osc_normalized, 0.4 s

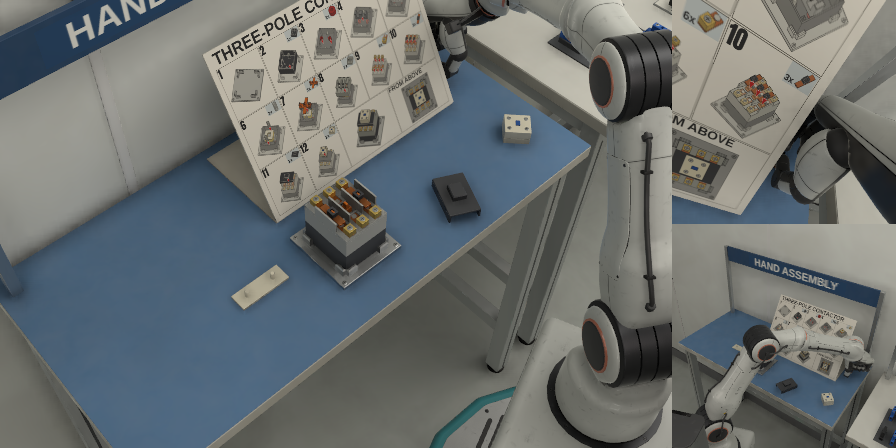R 554 -480 7, 3 7 -100, 89 -46 0, 0, tips 24 51 155, 26 80 157, 9 61 94, -14 58 83, -30 58 75. Base. Camera 148 713 1115, 28 -55 -79, -89 -45 0

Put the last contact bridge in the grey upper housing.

[-0.004, -0.001, 0.110, 0.000, 0.000, 0.000, 1.00, 0.000, 0.000, 0.000, 0.000, 0.000, 0.000, 0.000, 0.013, -0.027, -0.002, 0.008, -0.014, -0.003, 0.006, -0.015, 0.000, 0.000, 0.000]
